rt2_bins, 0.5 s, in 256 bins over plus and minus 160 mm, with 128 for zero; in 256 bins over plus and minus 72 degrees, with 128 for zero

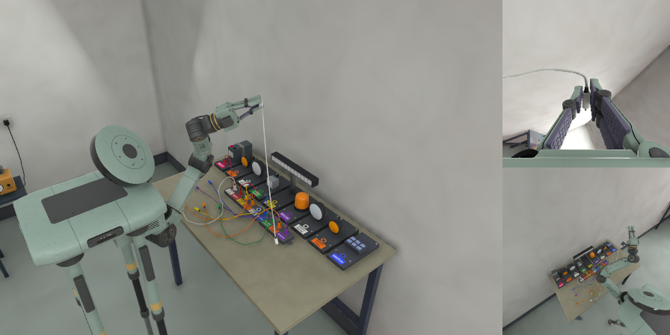R 570 -256 763, 72 -55 42, -38 19 90, 12. Base. Camera -176 -1238 1301, 49 68 -55, 80 -60 -1

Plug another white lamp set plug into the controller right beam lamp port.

0 128 128 128 128 128 128 254 128 128 128
